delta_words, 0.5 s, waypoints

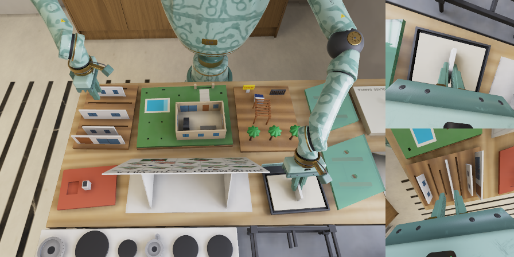R -343 706 545, 0 100 0, 0 0 -100, 20. L 329 835 252, 3 93 -37, -100 0 -7, 8. Base. Camera 878, -1 87 49, 100 2 0

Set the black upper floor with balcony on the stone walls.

R right 0 L left 9 up 132 away 26 tipaway 0 close 8 B500500500
